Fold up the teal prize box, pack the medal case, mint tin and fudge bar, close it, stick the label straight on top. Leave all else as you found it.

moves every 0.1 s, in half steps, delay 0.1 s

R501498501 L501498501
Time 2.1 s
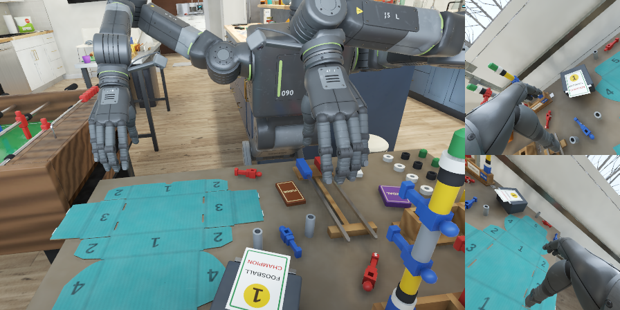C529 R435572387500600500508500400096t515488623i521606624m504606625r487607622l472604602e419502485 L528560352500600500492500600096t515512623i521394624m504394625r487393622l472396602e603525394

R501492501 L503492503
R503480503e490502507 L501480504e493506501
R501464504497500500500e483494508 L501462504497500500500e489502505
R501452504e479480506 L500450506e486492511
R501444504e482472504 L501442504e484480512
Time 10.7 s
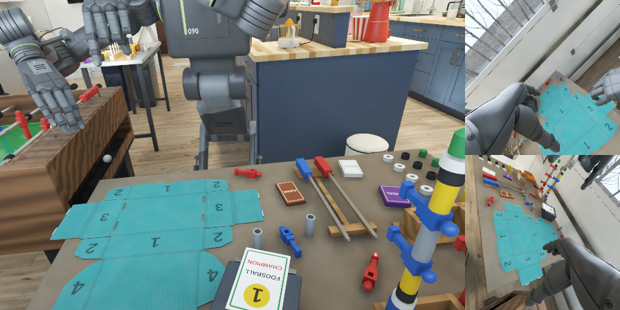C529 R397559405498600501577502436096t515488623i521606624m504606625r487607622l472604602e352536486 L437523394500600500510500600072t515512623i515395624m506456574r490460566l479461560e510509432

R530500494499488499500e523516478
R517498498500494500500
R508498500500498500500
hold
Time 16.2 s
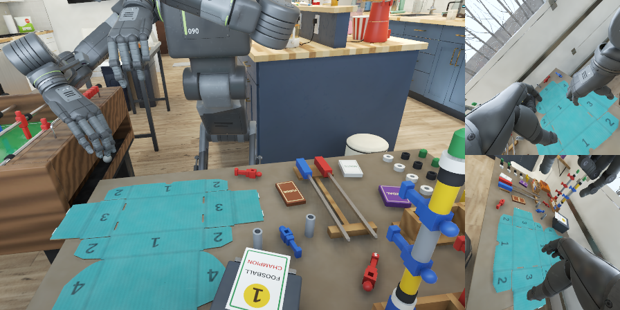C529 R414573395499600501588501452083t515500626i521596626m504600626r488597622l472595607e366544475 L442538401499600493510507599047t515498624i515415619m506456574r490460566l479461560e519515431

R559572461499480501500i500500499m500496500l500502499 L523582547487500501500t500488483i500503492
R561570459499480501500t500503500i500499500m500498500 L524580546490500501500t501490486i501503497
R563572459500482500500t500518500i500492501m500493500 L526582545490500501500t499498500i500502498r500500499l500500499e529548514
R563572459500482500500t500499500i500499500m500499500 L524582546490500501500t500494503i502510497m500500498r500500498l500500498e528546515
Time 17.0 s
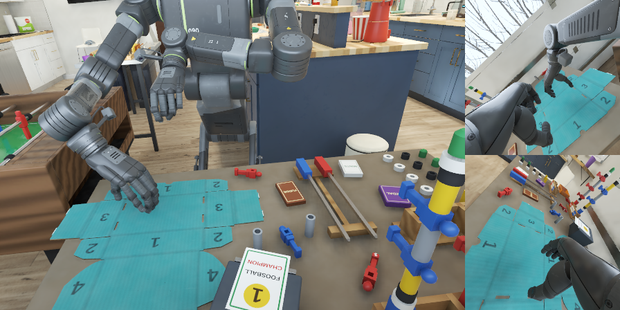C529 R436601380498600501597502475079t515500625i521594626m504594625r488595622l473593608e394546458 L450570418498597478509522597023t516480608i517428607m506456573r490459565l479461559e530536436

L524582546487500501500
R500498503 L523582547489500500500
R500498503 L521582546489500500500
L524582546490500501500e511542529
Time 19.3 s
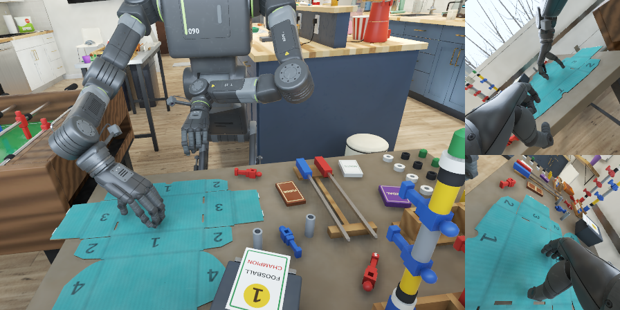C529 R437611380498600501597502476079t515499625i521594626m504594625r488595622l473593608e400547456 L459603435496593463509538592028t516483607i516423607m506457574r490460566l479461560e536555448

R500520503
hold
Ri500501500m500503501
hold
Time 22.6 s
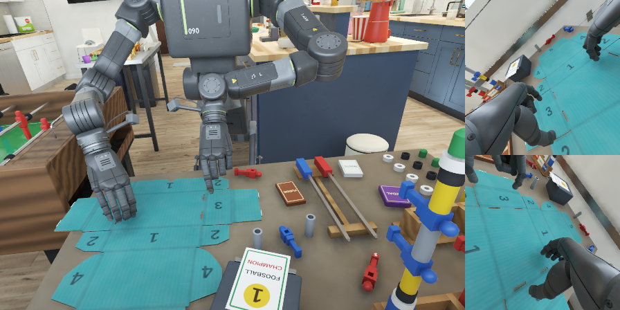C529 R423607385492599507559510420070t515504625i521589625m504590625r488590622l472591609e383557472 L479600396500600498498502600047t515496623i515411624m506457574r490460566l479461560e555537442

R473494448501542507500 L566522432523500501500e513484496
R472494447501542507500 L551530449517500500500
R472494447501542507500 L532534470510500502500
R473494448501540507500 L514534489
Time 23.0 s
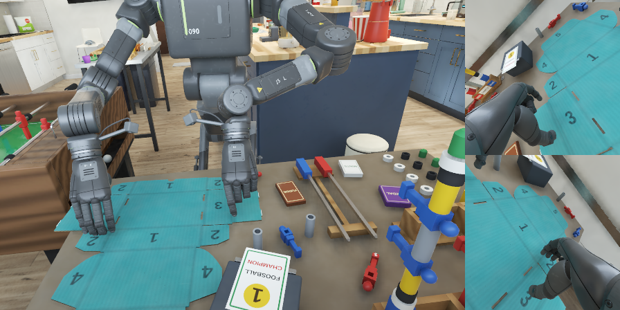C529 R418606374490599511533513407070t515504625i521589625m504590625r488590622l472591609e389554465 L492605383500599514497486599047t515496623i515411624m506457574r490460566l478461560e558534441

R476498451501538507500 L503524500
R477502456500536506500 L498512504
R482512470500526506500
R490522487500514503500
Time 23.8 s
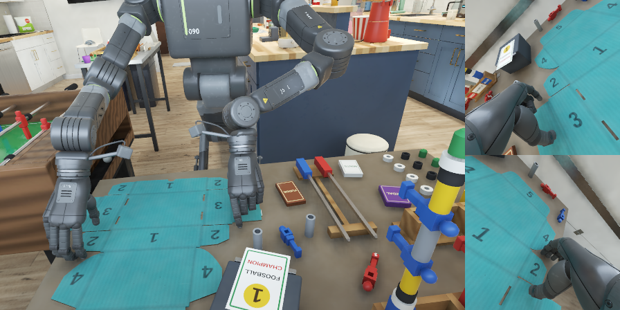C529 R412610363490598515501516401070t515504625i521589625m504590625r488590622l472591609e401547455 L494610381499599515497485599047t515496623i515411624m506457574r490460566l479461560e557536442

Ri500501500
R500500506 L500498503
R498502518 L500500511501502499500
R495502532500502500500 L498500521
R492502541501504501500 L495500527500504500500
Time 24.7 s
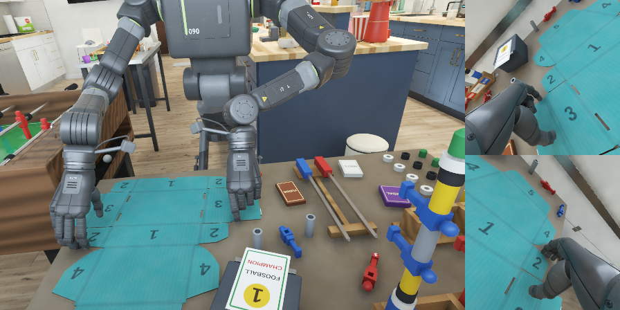C529 R411610371490598515498515401071t515504625i521591625m504590625r488590622l472591609e393554463 L493611386500599515501485599047t515496623i515411624m506457574r490460566l479461560e559537443

R489502544503508500500 L494500520500508500500
R487502545503508500500i500496500 L494498520500506500500
R487502545503508500500 L494498520500506500500
R489502544503508500500 L492498518500508500500
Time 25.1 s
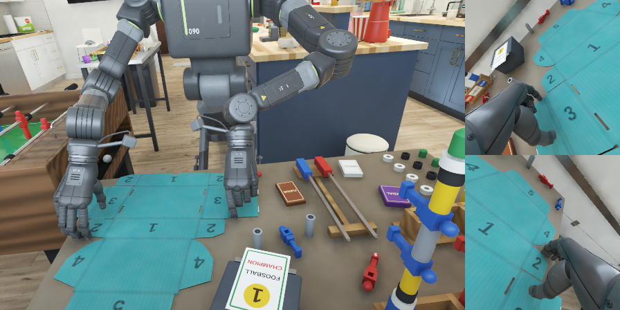C529 R409610378491598515493515401071t515504625i521590626m504590625r488590622l472591609e388558469 L492611389501599515506485599047t515496623i515411624m506457574r490460566l479461560e560537444

R489502544503508500500 L491498520500508500500
R490502542503506500500 L492498518500508500500i501500500
R490502542501506501500e477508528 L492498518500506500500e501494499
R495502530i501498500 L495498513
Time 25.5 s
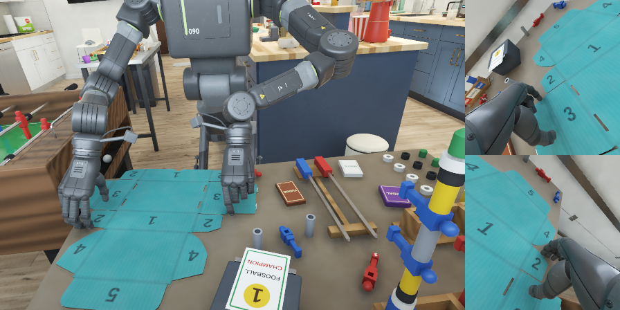C529 R407610385492598516488515402070t515504625i521589625m504590625r488590622l472591609e384561475 L490611393502599515511485598047t515496623i515411624m506457574r490460566l479461560e561537444

L498498507500502500500
R500502506
Ri500498500
R500502503501500499500
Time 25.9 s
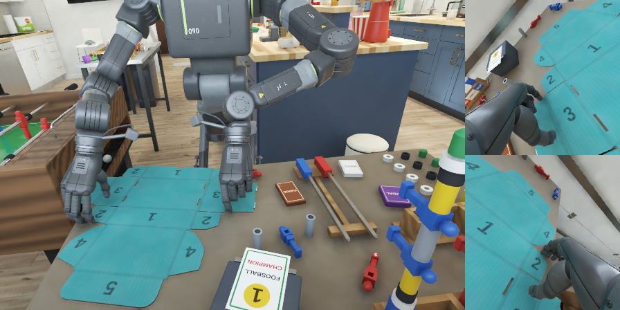C529 R406610389491598516486515402070t515504625i522589625m504590625r488590622l472591609e382561477 L490611394502599515513485598047t515496623i516410624m506457574r490460566l479461560e561536444

Li499500500
Ri500499500
R500502508 L500498503
R501502513 L501498507i500501500
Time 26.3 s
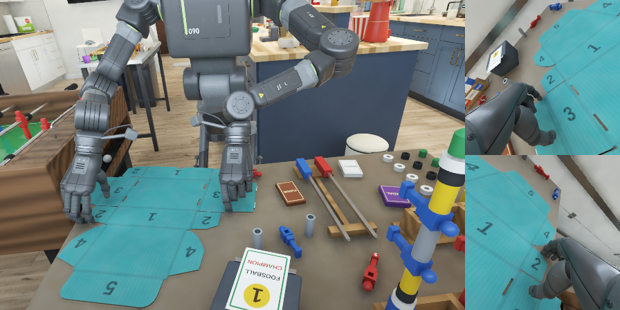C529 R406610389492598516486515402070t515504625i521588625m504590625r488590622l472591609e382561477 L490611394502599515513485598047t515496623i515410624m506457574r490460566l479461560e561536444

R501492513 L503484509
R501476507 L501456504
R506466503501492499500t500495500i500504501m500504501r500505500l500505498 L488444519493500501500t500497496i500506492
R514474506500478497500i500506500m500504500 L469458554480500502500t500492489i501511484
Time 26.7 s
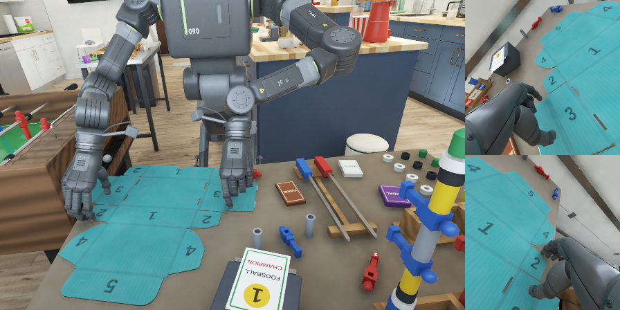C529 R406608390492598516486515402070t515504625i521588625m504590625r488590622l472591608e381561478 L490606395502599515512485598046t515495623i515412624m506457574r490460566l478461560e562535444

R521488513500466497500 L454482588467500503500t500489484i501510485
R524494519499460496500r500501500 L446492600463500505500t500493489i500502493e488542517
R525494518499458496500m500501500 L441494600463502505500t500496494i500501498e471548513
R524496516497458494500 L439498596466502505500t500499499i500502499e456554512
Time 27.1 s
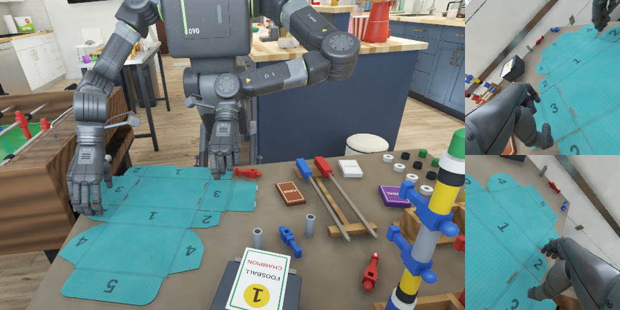C529 R410606392491599514509515401079t515500625i521594625m504594625r488595622l472596607e378560479 L481602410500600495513505599030t516485608i516422608m506457574r490460566l478461560e563539446

R525496515499458493500 L434504593469500505500t500495500i501506498m500500498r500500498l500500498e442562514
R525496515500460494500 L434508587472500505500t501500500i500501500m501500500r500499500l501500500e429562515
R525494515499460496500 L430510586473500503500t501496498i501504499m500500499r500500499l501500499e419562519
R525494515499460496500 L428514587473500503500t500501499i499497501m500500501r500500501l500500501e412560523
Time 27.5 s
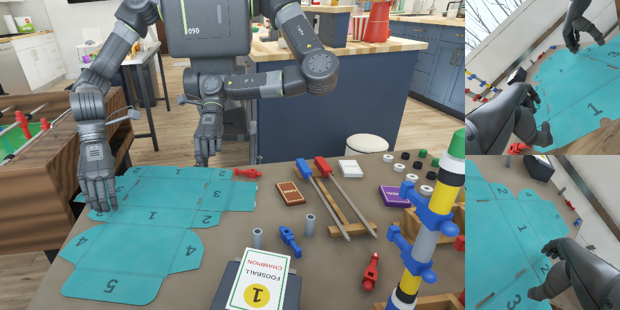C529 R415605395491599511536514408080t515499625i521594625m504594625r488595622l472596607e375559481 L469603426497596474513526596026t516482608i516426607m507457573r490460565l479461559e553550449

R524494516497460494500 L443510568479500504500t500501499
R525494515497460494500 L469506537
R526496516499460496500 L493500510i500499500
R528494515500460494500
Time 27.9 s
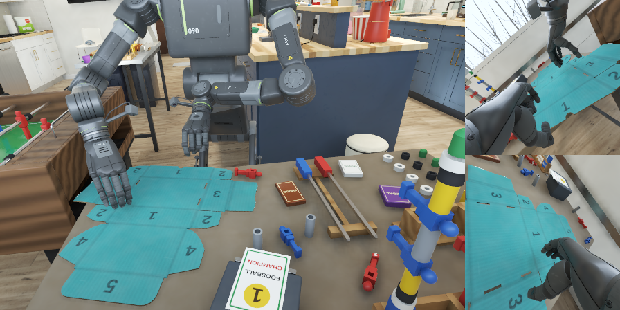C529 R419605397491599507560511421080t515499625i521594625m504594625r488595622l472596607e373558481 L459605437495593463512538592027t516482606i516423608m506457574r490460566l478461560e539559453

R525494515500458494500
R525494515499458496500
R525496515499458496500
R526496516499460496500
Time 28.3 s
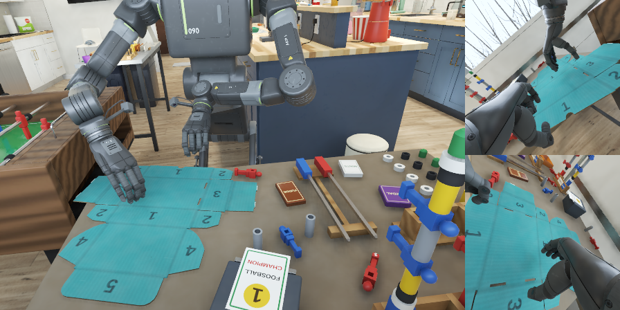C529 R424604400493600504580508440080t515499625i521594625m504594625r488595622l472596607e373556480 L459605436495593463512537592028t516483606i516423608m506457574r490460566l478461560e539559453

R524496516500460494500
R525494515499460496500
R525494515499460496500
R525494515499458496500
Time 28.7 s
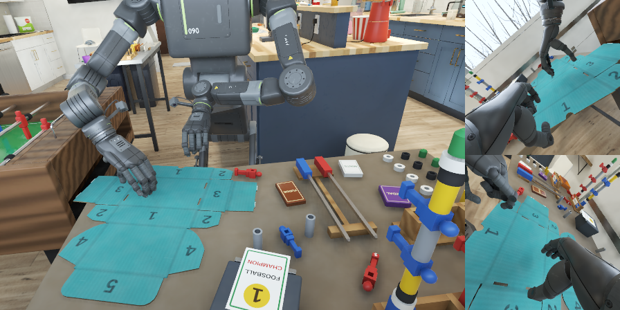C529 R429604403495600502593505464080t515499625i521594625m504594625r488595622l472596607e374555477 L459605436495593463512537592028t516483606i516423608m506457574r490460566l478461560e539559453

R522502515499464496500
R517516509499474496500
R510530507500484497500
R504538504
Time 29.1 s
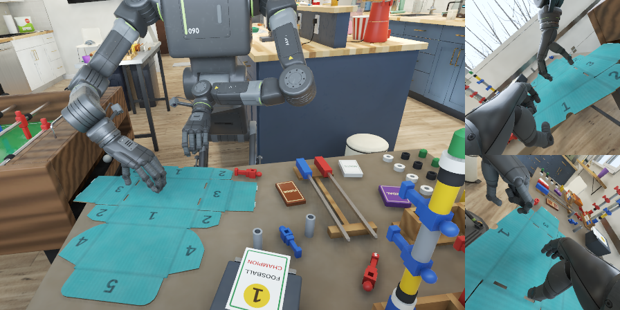C529 R432605405498600500599502485080t515499625i521594625m504594625r488595622l472596607e377555475 L459605436495593463512537592028t516483606i516423608m506457574r490460566l478461560e539559453

R503538503
R501536501
R501526501
hold
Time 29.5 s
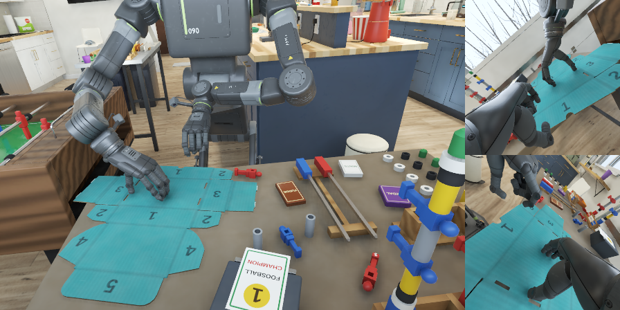C529 R433611405499600500599501487079t515499625i521594625m505593624r488595622l472596607e379557475 L459605437495593463512537592028t516483606i516423608m506457574r490460566l478461560e539559453

hold
Rm499502502
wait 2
Rm499503502
L501500499
Rm499504502 L502502496
R498518504503500506500
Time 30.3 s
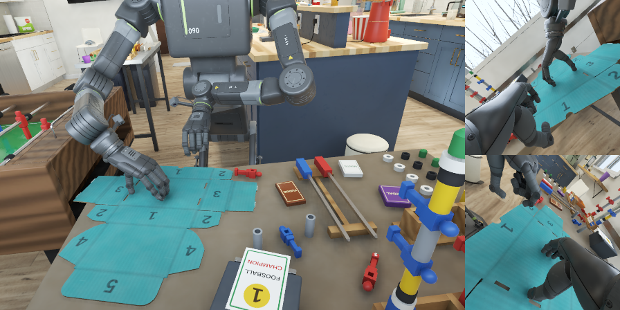C529 R433611405500600499599500487079t515499624i521594625m504593625r488595622l472596607e380558475 L459605437495593463512537592028t516483606i516423608m506457574r490460566l478461560e539559453

Rm499505502
hold
hold
Rm499506502 L502534496
R500520503 L502564490
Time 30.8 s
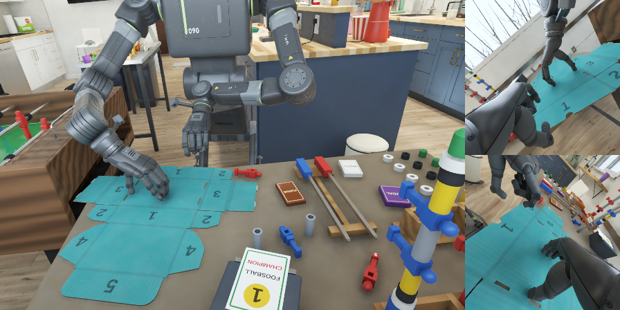C529 R433611405500600499599499487079t515499624i521594625m504593625r488595622l472596607e380558475 L459605436495593463512537592028t516483606i516423608m506457574r490460566l478461560e539559453

L502570484500502500500e498514513
Rt500501499m498507502 L499546479e496504501
L497522470e497496494
Rm498508502 L497508467e497494491
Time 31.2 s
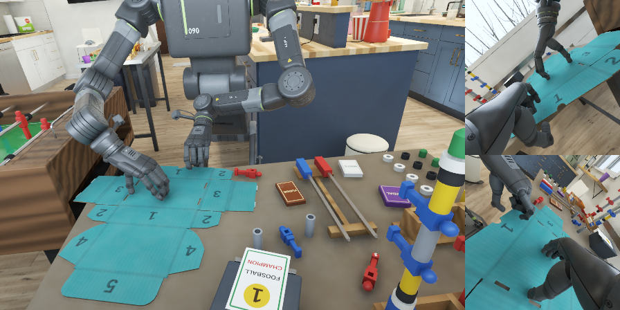C529 R433611405501600499599499487079t515499624i521594625m504592625r488595622l472596607e380558475 L459616434495593463513538592028t516483606i516423608m506457574r490460566l478461560e539561455

L498488474e502490490
Rm498509502 L500474486e502488490
Rt500501501 L500462486e505484487
Rt500500501 L499456479e503482483
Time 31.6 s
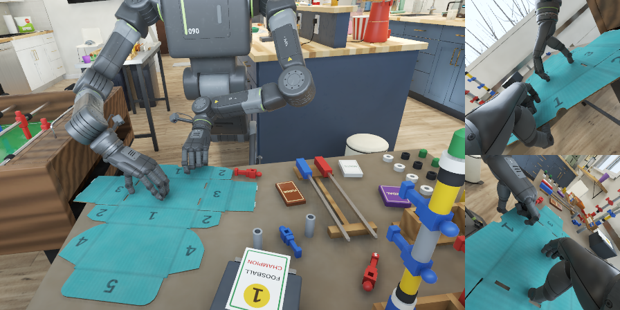C529 R433611405501600499599499487079t515500624i521594625m504593625r488595622l472596607e379558475 L459615430495593463513538592028t516483607i516423608m506457574r490460566l478461560e539560453

R500520503m499509502 L498454472e503480480
Rt500499500 L495452466t500498499e502476479
L495456460
Rm500509501 L494460456
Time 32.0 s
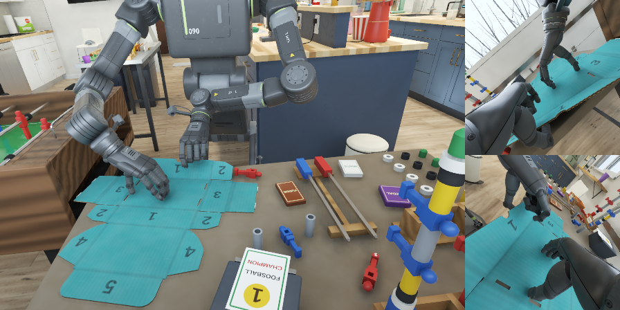C529 R433611405501600499599499487079t515500624i521594625m503594626r488595622l472596607e379558475 L458608426495593463513538592029t516484607i516423608m506457574r490460566l478461560e540556450

L494470450
L493476446t500497499
L493488443e495480483
Rm500508501 L493496443t501497498e492482486
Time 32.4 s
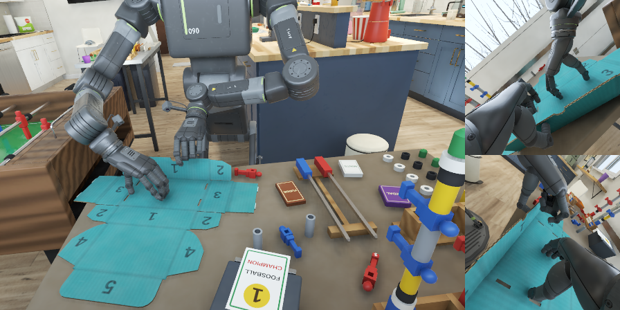C529 R433611404501600498599499487080t515499624i521594625m503595626r488595622l472596607e379558475 L457602418495593463513537592029t516484607i516423608m506457574r490460566l478461560e540552447

Rm502507501 L493508443e490486490
L494516447
L496526452
Rm502506501 L498528460t500502501i500498501
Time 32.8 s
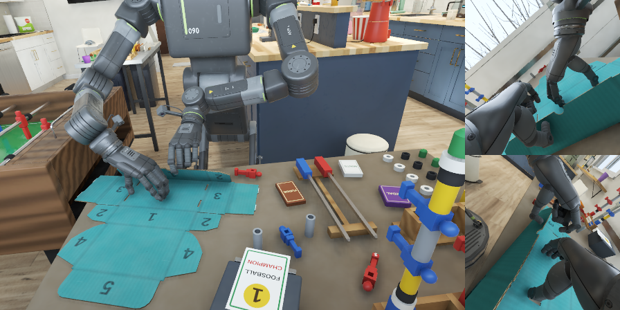C529 R433611404501600498599499486080t515500624i521594625m503596625r488595622l472596607e379558475 L455603408495593463513537592027t517482606i516423608m506457574r490460566l478461560e539550445

L502508482t499502501
Rt500499500 L511486506t500503502
Rm503502501 L526476522500504500500t500505504i499496504
L542474532500510500500i499498502e555482497
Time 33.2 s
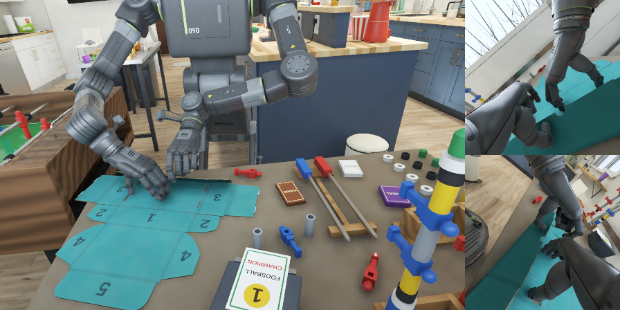C529 R433611404501600498599499486081t515499624i521594625m503598625r488595622l472596607e380558475 L455604405494593463513537592029t516483607i516422609m506457574r490460566l478461560e539550445

Rm503501501 L556480533500516500500t498509509i499495507e572476501
Rm502500501 L561488533500522500500t498505505i500498504e583472507
Rm502500502 L567498527500526500500t496508509i500497507e592470515
Rm502499502 L570508525500530500500t498501503i500498503e597468521
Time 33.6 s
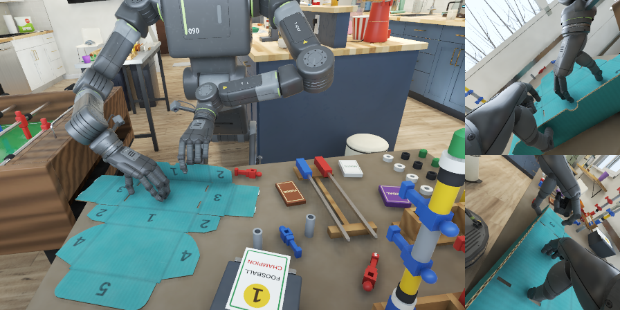C529 R433611404500600498599499486082t516499624i521594625m504598625r488595622l472596607e380558475 L464600411491593464521538590041t515493615i515416615m506457574r490460566l478461560e551546445

Rm502498502 L573518522500532500500t499503506i500497507e598466528
Rt499500500 L569522515500532500500t502501504i500496505
Rm502498502 L546510487501520499500t502501503i500497504
Rm502497502 L517496457501506499500
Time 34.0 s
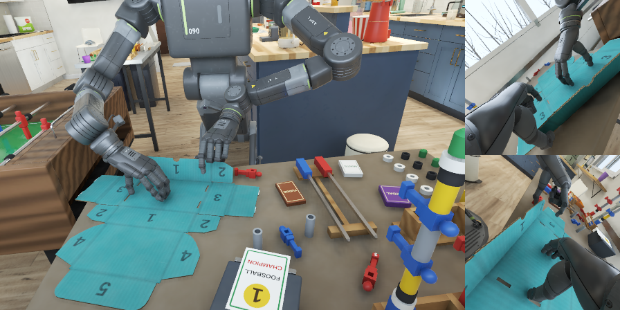C529 R433611404501600498599499486082t515498624i521594625m504597625r488595622l472596607e380558475 L477602415484593466540538584047t513497622i515412623m506457574r490460566l478461560e569540450

Rt499501500 L485488437507494496500
Rt500501500 L465488440513490493500e450476456
Rm503497501 L448492453517490492500e431478450
Rt500502500 L436494467520490492500t501498501e422482453
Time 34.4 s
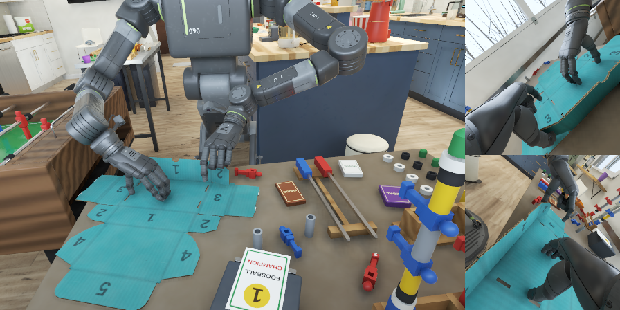C529 R433611404501600498599499486082t515498624i521594625m504596625r488595622l472596607e380558475 L477602406486594470540533585049t513498623i515411624m506457574r490460566l478461560e568535447

L431500491521490491500t500497501e419492461
R495520510t500502501m502496502 L433504511521490491500t502497500e420500471
L442510535519492493500t504497500e434508483
Rt500503501m502495502 L459512541513494496500
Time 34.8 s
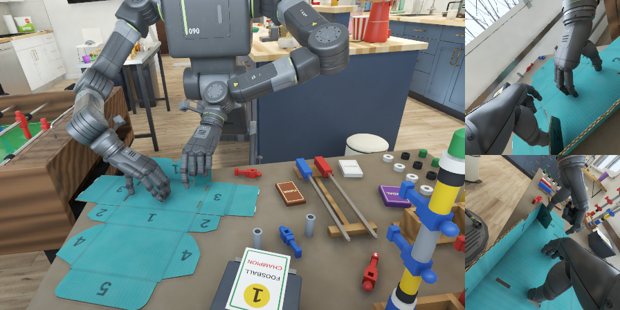C529 R433611404501600498599499486082t515498624i521594625m505596625r488595622l472596607e380558475 L465602403493598483536519591047t512496623i515411624m506457574r490460566l478461560e553533439

Rm501495502 L494500511501498499500
Rt500501500m500497501 L529480473491502503500
Rt500505501i500497501 L561460459484508507500t501501500
Rt500510501i500495501m500497500 L573452469483514508500t500501499i500503496e589464518
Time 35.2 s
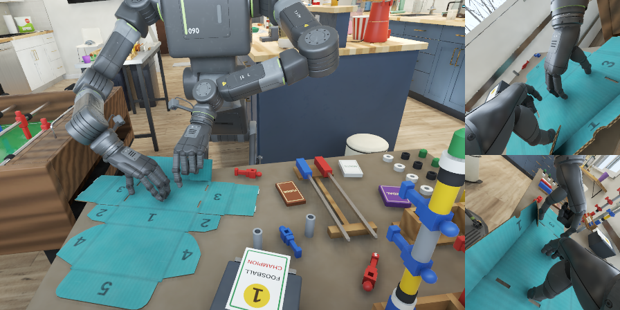C529 R433611404501600498599499486081t515498625i521594625m505596625r488595622l472596607e380558475 L462602406495599485535516592045t516494623i515411624m506457574r490460566l478461560e550534439

L563464476486522505500t499496493i500509487
Rt500512501i500494501m500496501 L543484473493528501500t500490484i501511484
L522498479500522500500t500490485i501506490
Lt500497492i501503495
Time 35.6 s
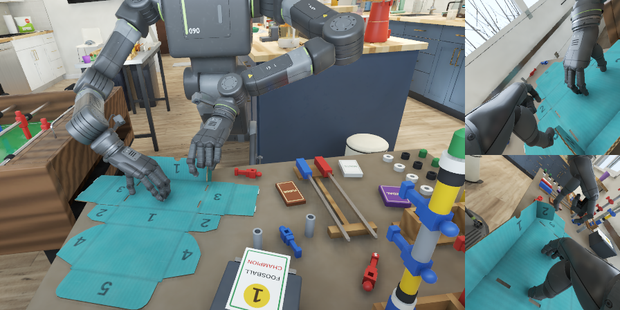C529 R433611404500600499599500486079t514501625i521593626m504596625r488595622l472596607e380558475 L474595400489597478546525585035t516489616i515421612m506457574r490460566l478461560e564527442

Rt501508500i500495500 Lt500501500i500499500
Lt500498500i501504498m500500499r500500499l501500499
Lt500498498i500501500m500500501r500500501l501500500
Rt501505500i500497500 Lt500497499i500503499m500500499r499500500
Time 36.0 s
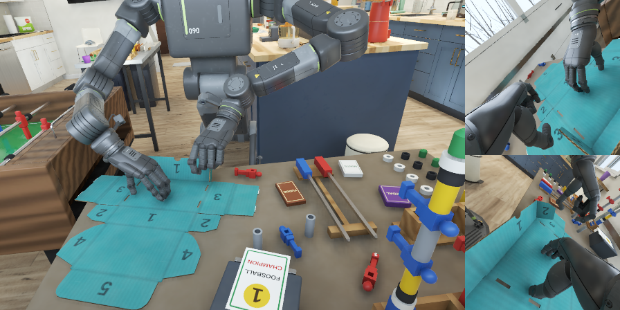C529 R434611404500600499599500487075t515504625i521592626m504596625r488595622l472596607e380557475 L475595398487597479550525583028t516484608i516424607m506456574r490460566l479461559e566526442

Rt500502500i500499500 Lt501494498i501506498m500500497r500500497l500499498
Rt500501500m500497500 L499500501t500500499i500499500m500500501r499500500l500499500
Rt501500500i500501500 Lm500500502r500500501l500500501
Rt500499500 Lm500500502
Rm500498501 L497498500
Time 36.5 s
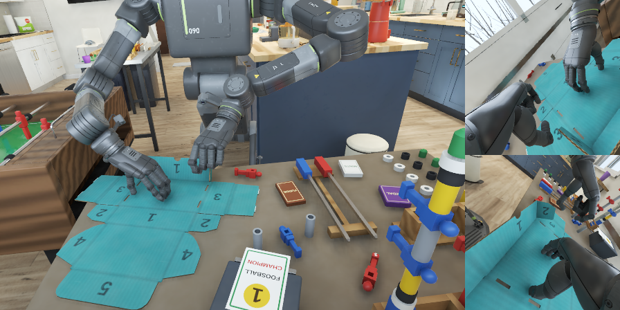C529 R434611404500600499599500487075t515503625i521592625m504596625r488595622l472596607e380557475 L475595398487597479550524583025t516481606i516425607m506457574r490460565l479460559e566526442

Rt500498500
Ri500502500
Rt501497500 Le505510506
Le508534517
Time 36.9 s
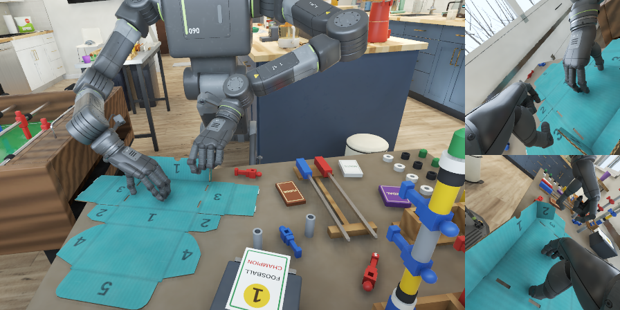C529 R434611404500600499599500487075t515503625i521592625m503596625r488595622l472596607e380557475 L474595399487597479550524583027t516482606i516424607m506457574r490460566l479461560e566526442

Le513554529
Le512562533
Le509562536
Le505562537
